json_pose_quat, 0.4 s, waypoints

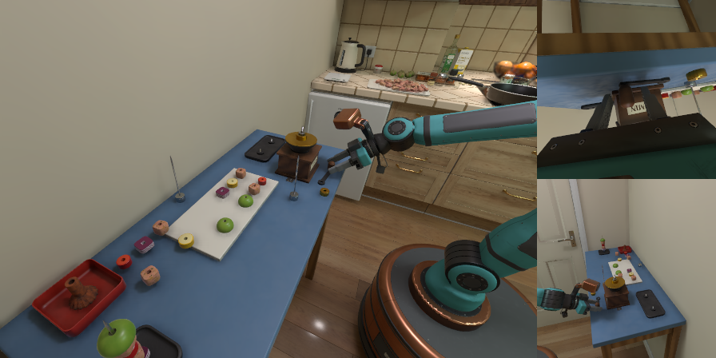R 588 -31 28, 79 16 -60, -20 98 0, 50. Camera 572 711 475, 25 -77 -59, -94 -33 3
{"arm": {"position": [0.588, -0.031, 0.028], "rotation": [0.446, -0.090, 0.889, 0.044], "gripper": 0.050}}

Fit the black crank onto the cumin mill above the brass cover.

{"arm": {"position": [0.587, -0.031, 0.028], "rotation": [0.445, -0.089, 0.890, 0.047], "gripper": 0.000}}
